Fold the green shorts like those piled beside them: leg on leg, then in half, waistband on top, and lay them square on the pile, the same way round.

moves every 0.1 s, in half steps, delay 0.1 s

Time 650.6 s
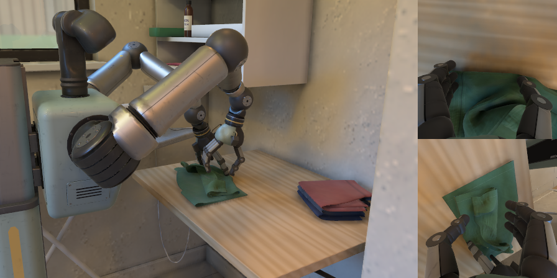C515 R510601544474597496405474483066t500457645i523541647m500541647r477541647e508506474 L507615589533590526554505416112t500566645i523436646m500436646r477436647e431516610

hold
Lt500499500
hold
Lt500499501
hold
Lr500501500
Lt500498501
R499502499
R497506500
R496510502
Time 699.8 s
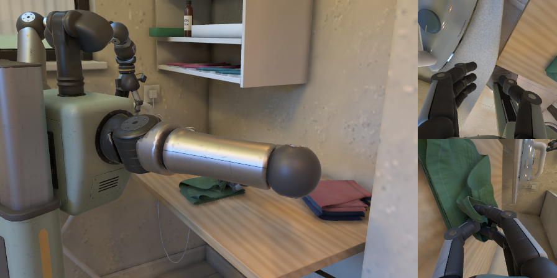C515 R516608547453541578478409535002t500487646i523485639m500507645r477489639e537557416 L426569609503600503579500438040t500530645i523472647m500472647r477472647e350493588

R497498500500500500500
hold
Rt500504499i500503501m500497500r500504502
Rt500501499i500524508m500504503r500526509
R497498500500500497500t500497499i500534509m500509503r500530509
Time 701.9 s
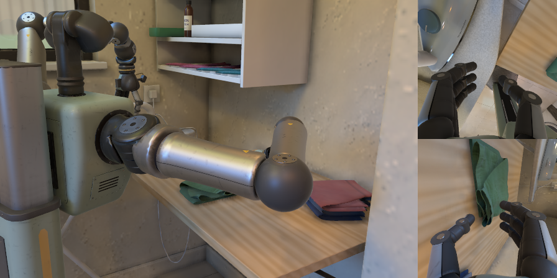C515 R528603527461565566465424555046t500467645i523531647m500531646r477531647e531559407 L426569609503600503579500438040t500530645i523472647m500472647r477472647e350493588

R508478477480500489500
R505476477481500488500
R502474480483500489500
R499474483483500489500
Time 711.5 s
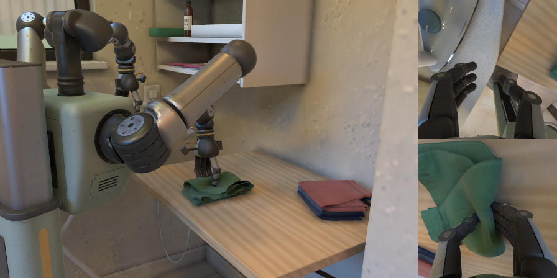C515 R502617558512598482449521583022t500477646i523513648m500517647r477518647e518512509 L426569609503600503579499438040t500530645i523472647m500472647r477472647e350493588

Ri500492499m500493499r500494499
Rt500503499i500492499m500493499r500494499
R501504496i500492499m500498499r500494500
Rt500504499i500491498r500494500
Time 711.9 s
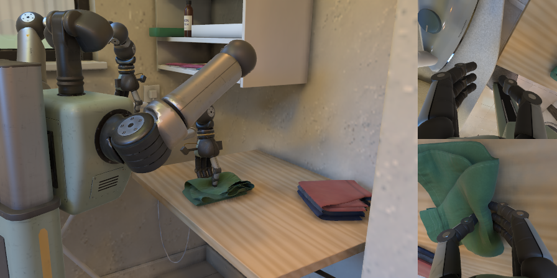C515 R502617558512598482449521583021t500475646i523509648m500513648r477514647e518512509 L426569609503600503579499438040t500530645i523472647m500472647r477472647e350493588

Rt500504498r500493499
Rt500504499i500496498r500493499
Rt500504499r500493499
Rt500503499r500493499
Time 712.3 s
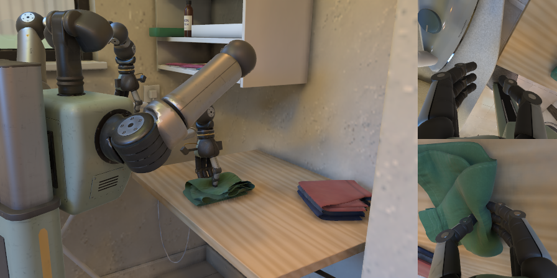C515 R502617558512598482449521583023t500473646i523507648m500513647r477510647e518512509 L426569609503600503579499438040t500530645i523472647m500472647r477472647e350493588

Rt500511496i500491496m500495498r500494497
Rt500524491i500485493m500489495r500489494
Rt500534484i500480490m500484493r500483491
Rt500532485i500481491m500485494
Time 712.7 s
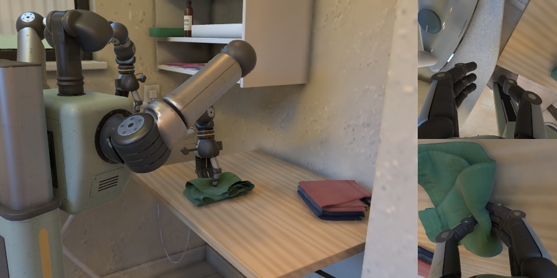C515 R502617558512598482449522583013t500478644i523502646m500509645r477505645e518513509 L426569609503600503579499438040t500530645i523472647m500472647r477472647e350493588

Ri500485492m500488495
hold
R500504497
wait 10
R501494496
R501486493
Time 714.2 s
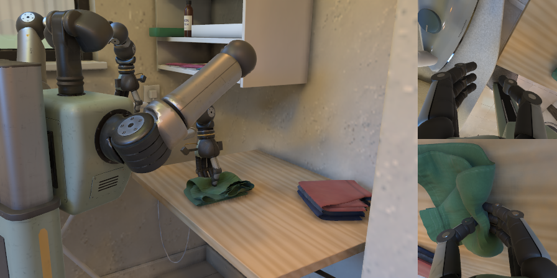C515 R503617558512598482449522583011t500479644i523500645m500507644r477504645e518513509 L426569609503600503579499438040t500530645i523472647m500472647r477472647e350493588

R501480493499500501500
R502474491
R504468490499500499500
R504466490
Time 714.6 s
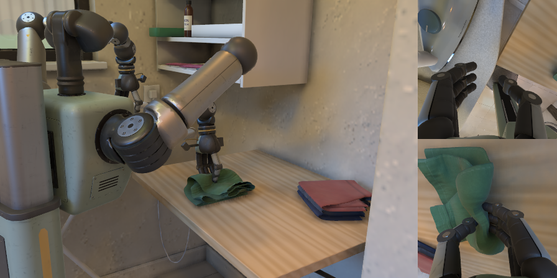C515 R503612557511597481449522583010t500480644i523500645m500507644r477503644e518510507 L426569609503600503579499438040t500530645i523472647m500472647r477472647e350493588

R505466488499500499500e483470489
R507464487496500499500e473462488
R507460487e475466488
R508460486496500499500r500488494
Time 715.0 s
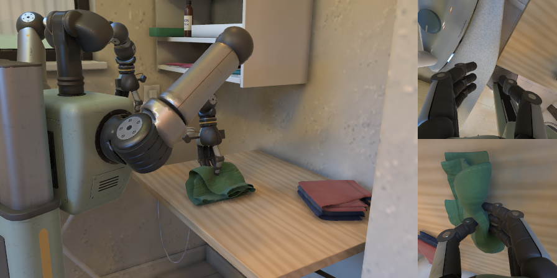C515 R504605554512597479449525583010t500480644i523500645m500507644r477503644e515504504 L426570609503600503579499438040t500530645i523472647m500472647r477472647e350493588

R508460483496498499500
R509460481496498496500e477470487
R511460480496500496500m500488495e467462486
R511460480494498497500e470466486
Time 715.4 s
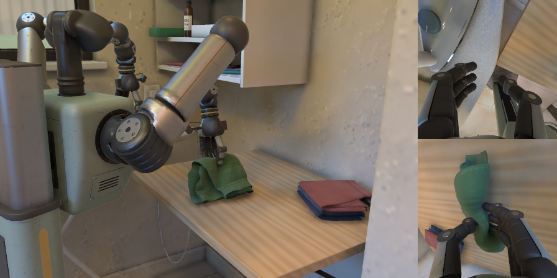C515 R507596551514596476449528582010t500480644i523500645m500507644r477503644e511498500 L426569609503600503579500438040t500530645i523472647m500472647r477472647e350493588

R512460481494498497500e477476487
R512460481496498496500
R513460480496498496500
R512462481496496496500e471474487
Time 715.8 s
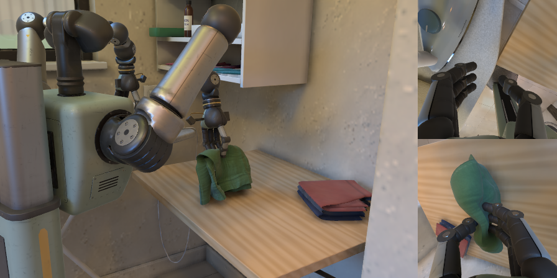C515 R509588547517595474448531580010t500480644i523500645m500507644r477503644e506492497 L426570609503600503579499438040t500530645i523472647m500472647r477472647e350493588

R512464481496496496500e461470489
R512464481494496497500e464474489
R512466484496494499500e474482490
R512468484497494497500e478486491
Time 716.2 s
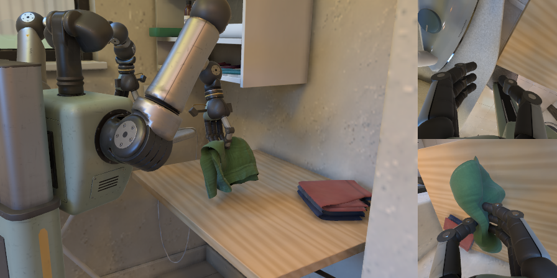C515 R512580544519594471447535577010t500480644i523500645m500507644r477503644e500486493 L426569609503600503579499438040t500530645i523472647m500472647r477472647e350493588

R512470484496494496500e480486492
R512472484496494496500e480488495
R514474485497492497500e483490495
R512476487497492497500e484490494
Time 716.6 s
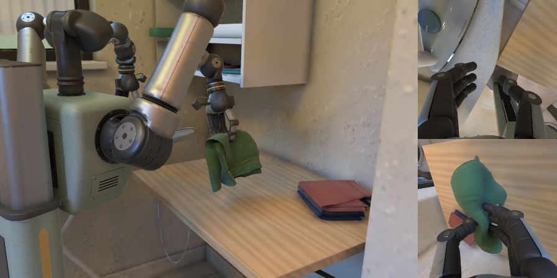C515 R515574541523593470444538573010t500480644i523500645m500507644r477503644e495483490 L426569609503600503579499438040t500530645i523472647m500472647r477472647e350493588

R511478488497494497500e484492496
R509480490497496497500e486494498
R507484490497496497500e489496498
R505486491499494499500i500486493e491496498
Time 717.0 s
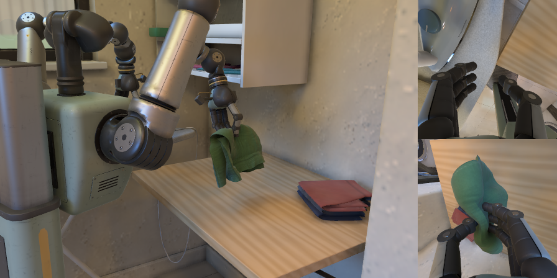C515 R517570539526592469441540570010t500480644i523500645m500507644r477503644e492481488 L426570609503600503579499438040t500530645i523472647m500472647r477472647e350493588

Re494498500
hold
hold
hold
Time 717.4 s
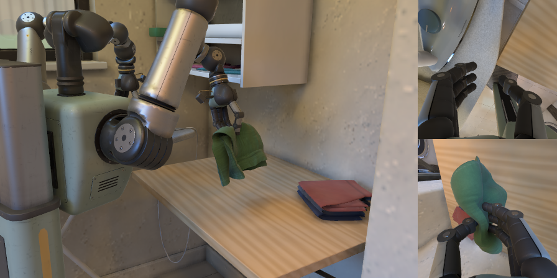C515 R518569538526592470440540569010t500480644i523499645m500507644r477503644e491480487 L426569609503600503579499438040t500530645i523472647m500472647r477472647e350493588

R500498497
hold
hold
hold
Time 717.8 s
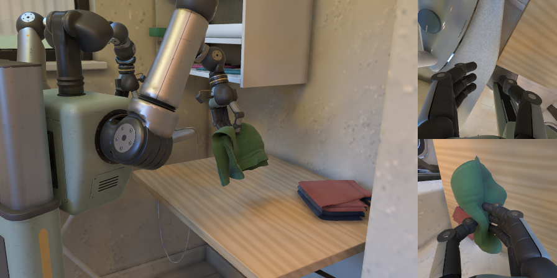C515 R518569538526591469440540569010t500480644i523499645m500507644r477503644e491480487 L426569609503600503579499438040t500530645i523472647m500472647r477472647e350493588

hold
hold
hold
hold
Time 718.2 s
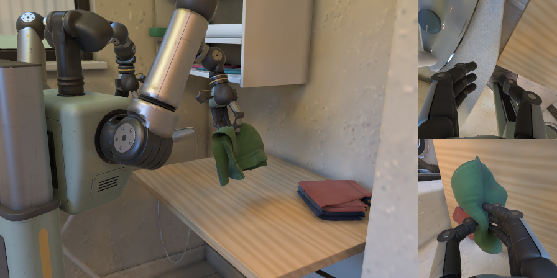C515 R518569538526591469440540569010t500480644i523499645m500507644r477503644e491480487 L426569609503600503579499438040t500530645i523472647m500472647r477472647e350493588

hold
hold
hold
hold
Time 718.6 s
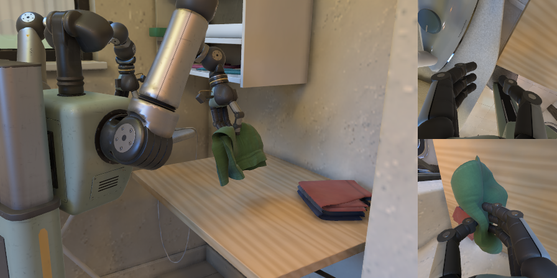C515 R518569538526591469440540569010t500480644i523499645m500507644r477503644e491480487 L426569609503600503579499438040t500530645i523472647m500472647r477472647e350493588

hold
hold
hold
hold
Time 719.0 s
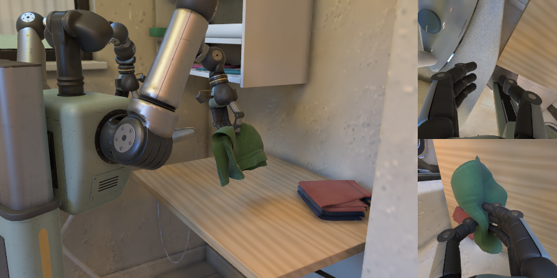C515 R518569538526591469440540569010t500480644i523499645m500507644r477503644e492480487 L426569609503600503579499438040t500530645i523472647m500472647r477472647e350493588

hold
hold
hold
hold
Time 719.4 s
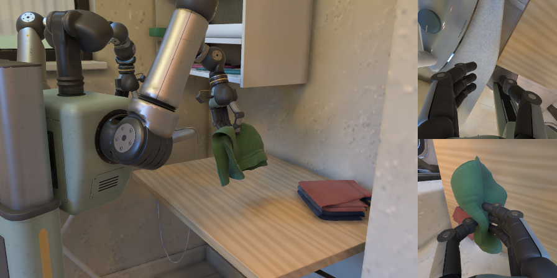C515 R518569538526591469440540569010t500480644i523499645m500507644r477503644e492480487 L426569609503600503579499438040t500530645i523472647m500472647r477472647e350493588

hold
hold
R508496494499496499500
R515494489497492497500
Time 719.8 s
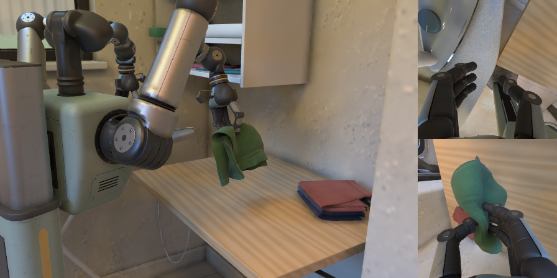C515 R518569538527591469439540568010t500480644i523499645m500507644r477503644e491480487 L426569609503600503579499438040t500530645i523472647m500472647r477472647e350493588

R519494485497490497500
R522494485497488497500
R526492483497486497500
R529490483498486496500
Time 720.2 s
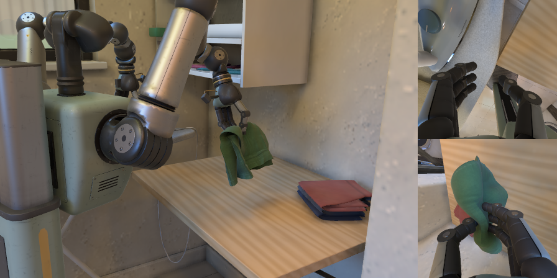C515 R523567535531590470435543562010t500480644i523499645m500507644r477502644e491479486 L426569609503600503579499438040t500530645i523472647m500472647r477472647e350493588

R532490483497486494500
R535490483497484494500
R536490482497482494500
R539490481495482493500
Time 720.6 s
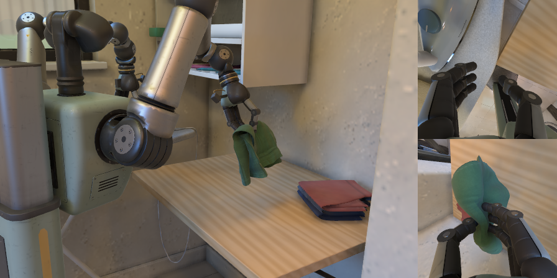C515 R530566532537589472430546554009t500480644i523499645m500507644r477502644e492478482 L426569609503600503579499438040t500530645i523472647m500472647r477472647e350493588

R540492483495482493500t500528486e515502487
R543492483495480493500e528506482
R543492483495480493500i500486493e530508479
R546494483497480494500e530510479
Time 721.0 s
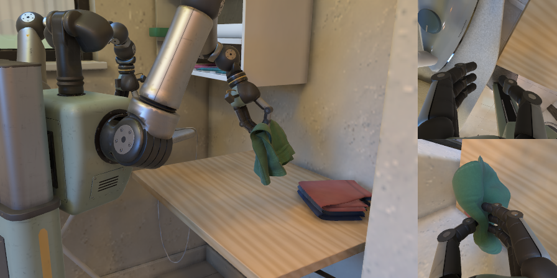C515 R540564529545586475425551542009t500480644i523499645m500507644r477502644e495478478 L426569609503600503579499438040t500530645i523472647m500472647r477472647e350493588

R547496484495480493500r500488495e533512479
R549496485497482492500e535514480
R549498488497482492500e536514479
R551498489497482492500e536516476
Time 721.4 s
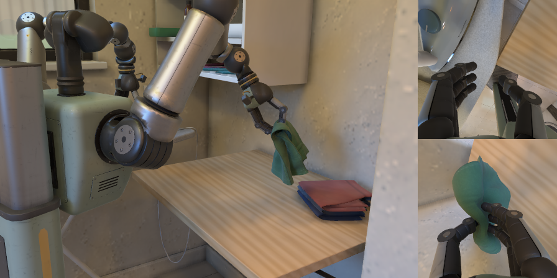C515 R551563526552583479423556530009t500480644i523498645m500507644r477501644e502481472 L426569609503600503579499438040t500530645i523472647m500472647r477472647e350493588

R551498489498482493500t500529485e536518476
R551498489500482492500r500489494e536520473
R552498491498482490500e536522473
R553498492498480490500m500487495e536524476
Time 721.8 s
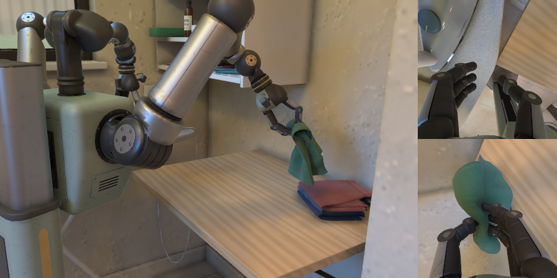C515 R562563524559580486423560518009t500480644i523498645m500507644r477501644e510485466 L426569609503600503579499438040t500530645i523472647m500472647r477472647e350493588

R554498495498482490500e534524475
R552500494500484492500e533526476
R551500495500484492500e532526475
R551498495500484492500e530526476
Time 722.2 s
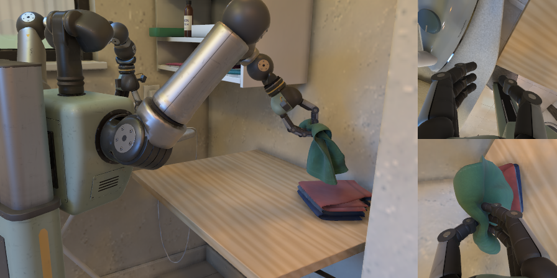C515 R575563524565576493424565508009t500480644i523498645m500507645r477501644e518490460 L426569609503600503579499438040t500530645i523472647m500472647r477472647e350493588

R548498498500484492500i500486492e526526478
R547498500500486492500e525528479
R547498500500486492500e523526481
R544496500501486493500e522524482
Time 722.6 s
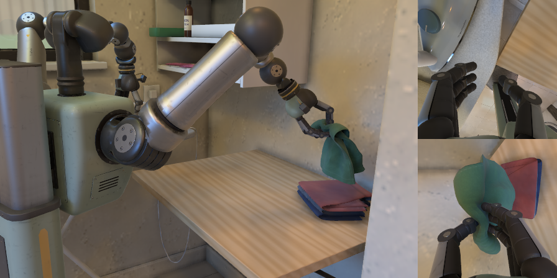C515 R586563524569572500428569499009t500481644i523498645m500507645r477501644e524496454 L426569609503600503579500438040t500530645i523472647m500472647r477472647e350493588

R540498501501488493500e521524484
R537498501501490493500e524530486
R534498501501490493500e526534486
R531498502500492494500e525534488
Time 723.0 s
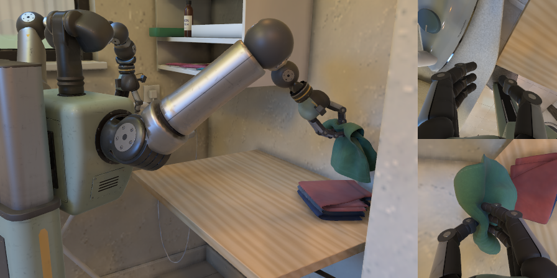C515 R595564524572569506431572494009t500481644i523498645m500507645r477501644e528501450 L426569609503600503579500438040t500530645i523472647m500472647r477472647e350493588

R526498502501492496500e519530491
R521496501501494496500e514522491
R511496500e508512497
hold
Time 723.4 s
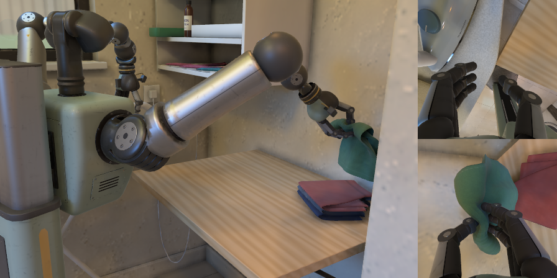C515 R601563524573567510433574491009t500481644i523498645m500507645r477501644e533508447 L426569609503600503579500438040t500530645i523472647m500472647r477472647e350493588

hold
hold
hold
hold
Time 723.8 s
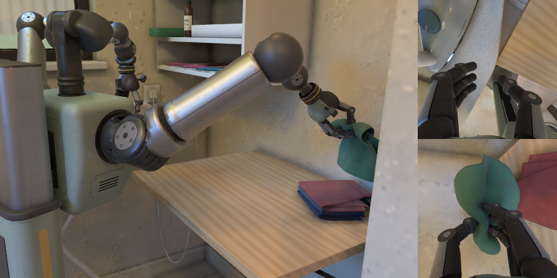C515 R601563524573567510434574491009t500481644i523498645m500507645r477501644e533508447 L426569609503600503579500438040t500530645i523472647m500472647r477472647e350493588

R494496500
hold
R496496502
R497498500
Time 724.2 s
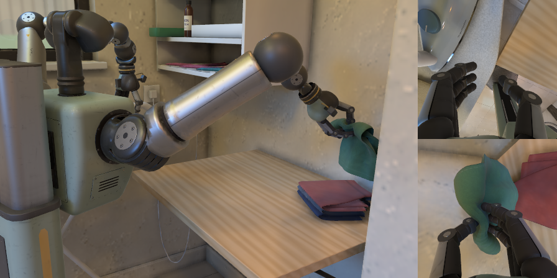C515 R601563525574567510434574491009t500481644i523498645m500507645r477501644e533508447 L426569609503600503579500438040t500530645i523472647m500472647r477472647e350493588

hold
hold
hold
hold
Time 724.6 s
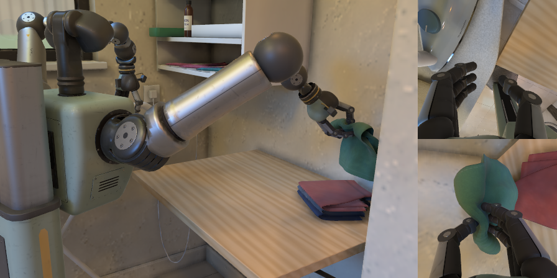C515 R601563525574567510434574491009t500481644i523498645m500507645r477501644e533508447 L426569609503600503579500438040t500530645i523472647m500472647r477472647e350493588

hold
hold
hold
hold
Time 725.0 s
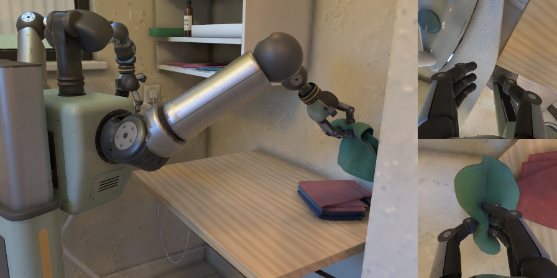C515 R601563525573567510434574491009t500481644i523498645m500507645r477501644e533508447 L426569609503600503579500438040t500530645i523472647m500472647r477472647e350493588

hold
hold
hold
hold
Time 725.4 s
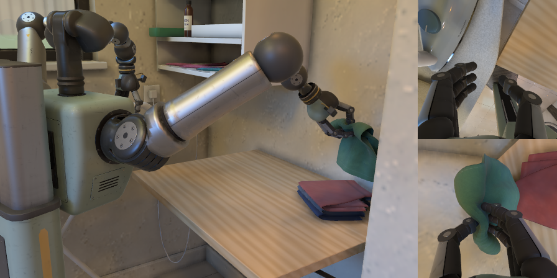C515 R601563525573567510434574491009t500481644i523498645m500507645r477501644e533508447 L426569609503600503579500438040t500530645i523472647m500472647r477472647e350493588

hold
hold
hold
hold
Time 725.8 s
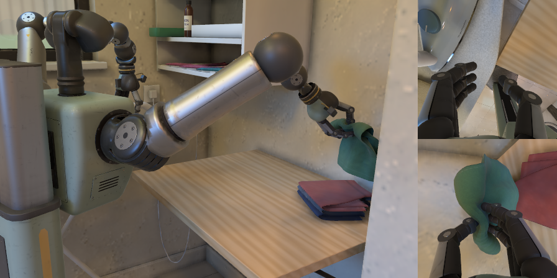C515 R601563525573567510434574491009t500481644i523498645m500507645r477501644e533508447 L426569609503600503579500438040t500530645i523472647m500472647r477472647e350493588

hold
hold
hold
hold
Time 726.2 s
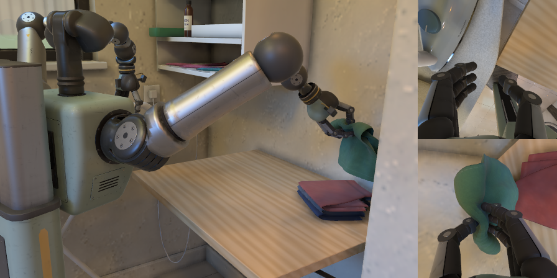C515 R601563525573567510434574491009t500481644i523498645m500507645r477501644e533508447 L426569609503600503579500438040t500530645i523472647m500472647r477472647e350493588

hold
hold
hold
hold
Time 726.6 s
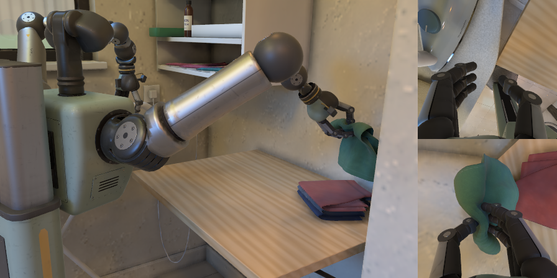C515 R601563525573567510434574491009t500481644i523498645m500507645r477501644e533508447 L426569609503600503579500438040t500530645i523472647m500472647r477472647e350493588

hold
hold
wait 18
R499498499
R500502500
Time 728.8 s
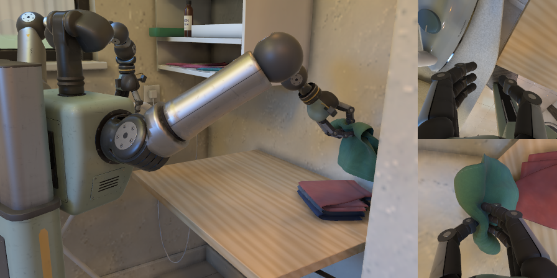C515 R601563525574567510434574491009t500481644i523498645m500507645r477501644e533508447 L426569609503600503579500438040t500530645i523472647m500472647r477472647e350493588

R503506500501498499500
R504506498
R504506498500500497500
R503506500
